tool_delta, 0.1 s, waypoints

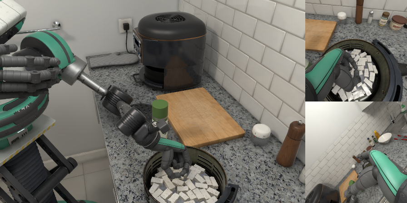R -221 190 428, 51 22 83, 84 6 -54, 96, tips 15 -12 123, 21 106 124, 4 106 125, -13 107 122, -28 104 102. L 76 587 478, 25 81 -54, -75 -19 -63, 0, tips 18 -37 106, 19 -52 108, 6 -43 70, -10 -41 62, -22 -39 56. Camera 673, -1 56 83, 100 1 0

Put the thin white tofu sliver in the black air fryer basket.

R500500500 L475501533497495503500t500499499i500501499m500500500r500500500l500499501
